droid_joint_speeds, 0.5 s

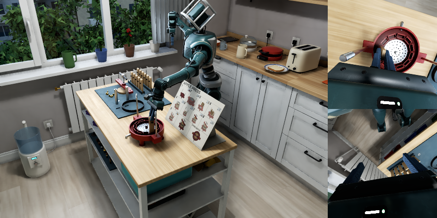R joints 127 48 -82 131 -47 99 -92, 248 -151 360, -1 0 -100, -1 100 0, 110. L joints 90 77 -91 31 -84 71 -17, 395 789 174, 29 17 -94, 50 -87 0, 11. Torso joints 378. Base. Camera 315 2151 1000, 0 -87 -49, -100 0 -1

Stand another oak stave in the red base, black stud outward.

[0.00, 0.00, 0.00, 0.00, 0.00, 0.00, 0.00, 0.00, 0.00, 0.00, 0.00, 0.00, 0.00, 0.00, 0.00, 0.77, 0.000, 0.000, 0.000, 0.000]
